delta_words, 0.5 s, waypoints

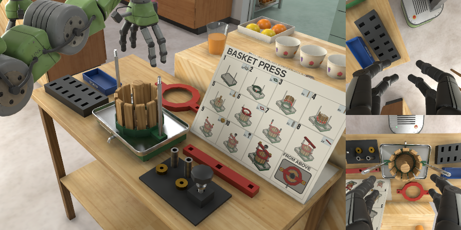R -84 447 933, 0 100 -1, -68 1 73, 118, tips 18 -67 147, 18 67 147, -18 67 147, -18 -66 147. L -489 506 1135, 0 100 -1, -94 0 -33, 53, tips 18 34 147, 18 -34 147, -18 -18 147, -18 19 147. Base. Camera 728, 0 58 81, 100 -1 0

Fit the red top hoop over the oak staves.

R right 85 down 46 away 43 ccw 37 open 8t500493500i500508500m500508500r500492500 L right 1 down 1 tipaway 0 open 1i500499500m500500500r500500500 B500500500
